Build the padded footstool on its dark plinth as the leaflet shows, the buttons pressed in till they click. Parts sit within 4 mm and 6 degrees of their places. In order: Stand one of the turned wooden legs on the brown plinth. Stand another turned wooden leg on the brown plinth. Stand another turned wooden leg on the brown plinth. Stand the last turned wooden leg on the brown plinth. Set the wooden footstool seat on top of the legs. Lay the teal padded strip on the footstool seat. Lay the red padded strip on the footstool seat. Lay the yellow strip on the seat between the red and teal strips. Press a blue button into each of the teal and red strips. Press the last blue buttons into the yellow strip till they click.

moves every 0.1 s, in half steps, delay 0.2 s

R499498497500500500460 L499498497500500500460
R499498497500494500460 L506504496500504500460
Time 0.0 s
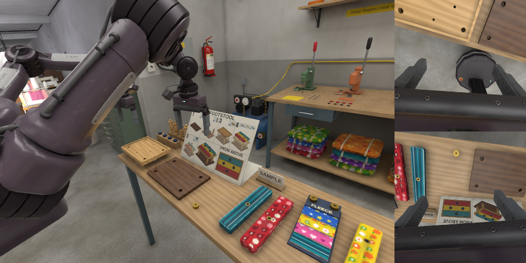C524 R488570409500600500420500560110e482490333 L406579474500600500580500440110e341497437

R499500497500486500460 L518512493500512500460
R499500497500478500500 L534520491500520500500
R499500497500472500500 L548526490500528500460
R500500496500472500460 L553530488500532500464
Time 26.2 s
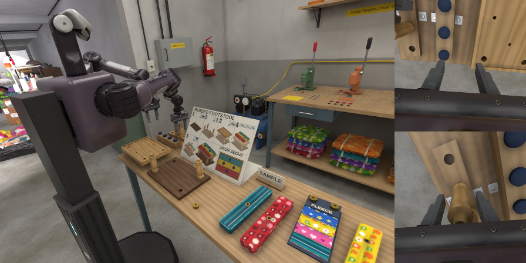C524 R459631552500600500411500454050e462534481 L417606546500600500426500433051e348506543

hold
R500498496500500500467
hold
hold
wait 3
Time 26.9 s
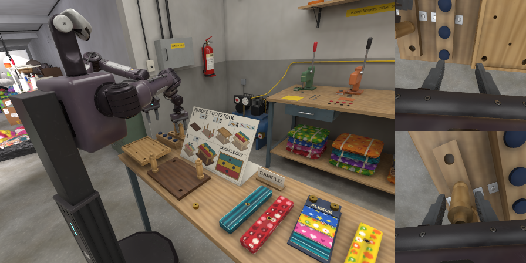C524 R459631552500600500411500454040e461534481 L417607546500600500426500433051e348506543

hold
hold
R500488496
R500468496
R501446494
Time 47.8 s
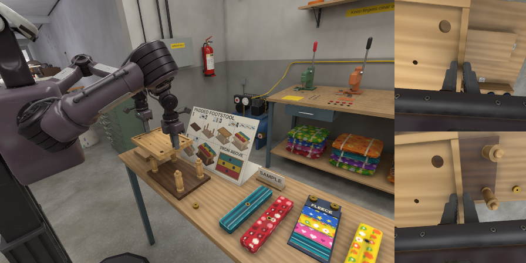C524 R466603441500600501567500426009e471508372 L421603491499600500433499574010e351509510

R566506422 L567506424e578512455
R566504422 L566506426e577514448
R564504423 L564506427e575514441
R560504426 L560504430e567514440
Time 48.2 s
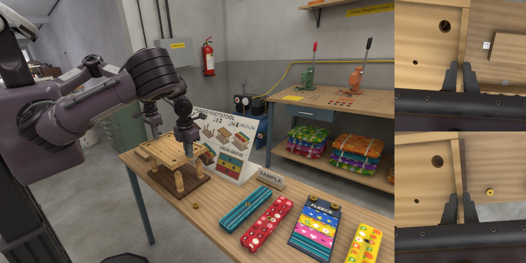C524 R482605423500600500567501426009e473511355 L437605473499600500433499574010e369510501

R550502439 L551504441
R537500455 L538502457
R517498477 L519500482
R502496494 L503498499
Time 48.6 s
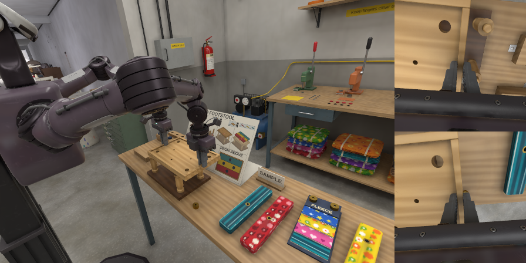C524 R495607408500600500567501426009e472514342 L450606458499600500433499574010e384513488

hold
hold
R480500515 L481498518
R465502531 L465502535
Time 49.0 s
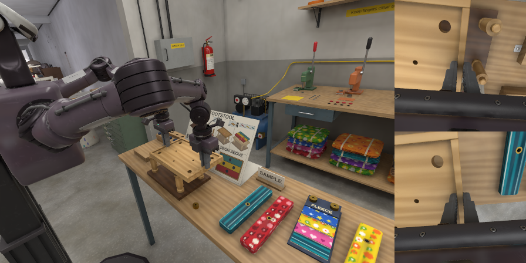C524 R496607407500600500567500425009e472515340 L451607457499600500433500575010e386514485

R455502544498502499500 L455502548
R451500549 L452502551
R452502547 L450502550
R456504542 L455504544
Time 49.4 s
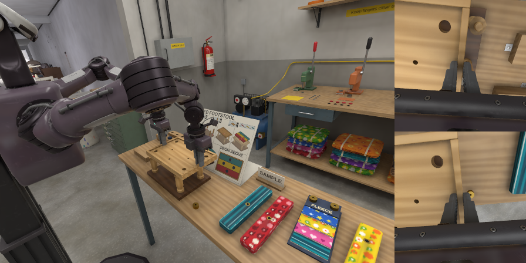C524 R489608414500600500566500425009e473514345 L445608465500600500434500575010e381514492

R471510527 L470510529
R484512513 L483514514
R492508503e502498512 L491508505
Re499496506
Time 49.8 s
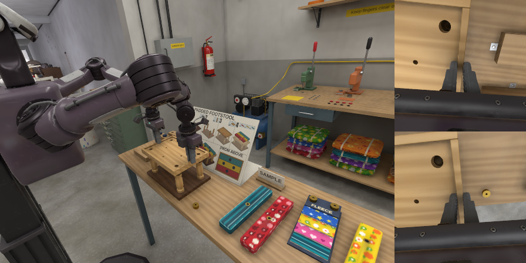C524 R482610422500600499566499425009e474514353 L437610473500600500434500575010e373514500

hold
hold
R497496501 L493496501
R499496502500498500500
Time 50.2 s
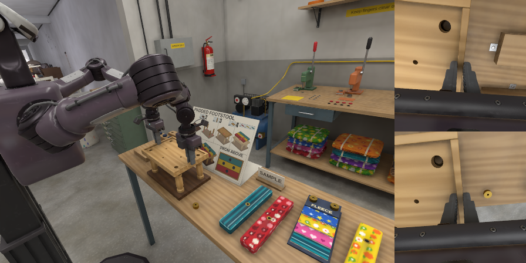C524 R481611422500600499566500425009e474514354 L437611473500600500434500575010e372515500

R500502500 L496502500500498500500
R498508499 L496510500e509502495
R496510498 L496512500
R496510498 L496512500
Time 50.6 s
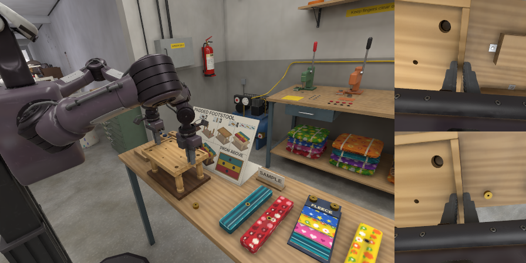C524 R481612423500600500567500425009e474514355 L437612473500600500433500574010e372515500

R496512498 L494512499
R496510498 L496510500
R498504499 L496504500
L496500500
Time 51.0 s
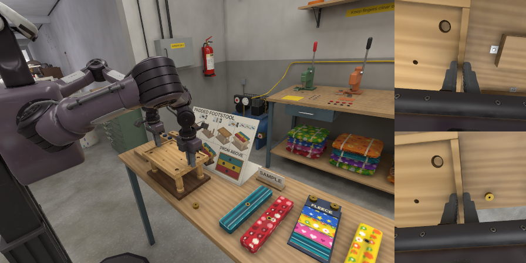C524 R481615423500600500567500425009e475516355 L436615473500600500433500574010e373516500

hold
hold
R498500499501500498522 L497498501499500502522
hold
L496498500
